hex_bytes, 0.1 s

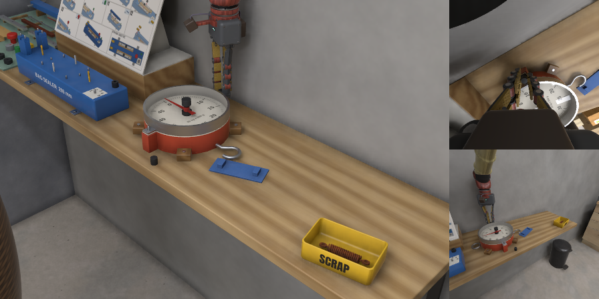R -1 645 1266, 0 100 -1, 33 -1 -94, 14. Camera 723, 0 55 84, 100 0 0

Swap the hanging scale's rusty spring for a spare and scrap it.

80380C81B800800800FF2
